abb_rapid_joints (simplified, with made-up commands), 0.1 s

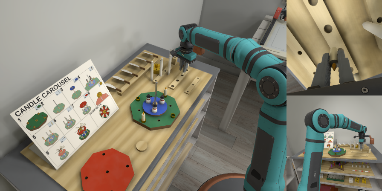R joints 41 11 95 0 74 68, 595 -461 77, 0 0 -100, 94 -33 0, 14. Base. Camera 323 521 834, 34 -63 -70, -88 -48 0
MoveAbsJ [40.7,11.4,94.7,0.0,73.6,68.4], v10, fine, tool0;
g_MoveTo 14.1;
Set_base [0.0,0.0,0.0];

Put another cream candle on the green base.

MoveAbsJ [37.2,5.2,99.5,0.0,75.2,68.2], v300, fine, tool0;
g_MoveTo 0.0;
